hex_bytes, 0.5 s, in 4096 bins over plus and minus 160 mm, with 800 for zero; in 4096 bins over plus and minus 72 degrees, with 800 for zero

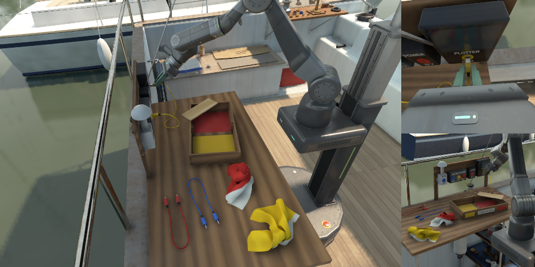R -242 590 1055, -71 69 -13, -19 -1 98, 14. Base. Camera 765, -4 66 75, 100 5 0

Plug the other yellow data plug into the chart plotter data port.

86C80386B800800800FFF800800800
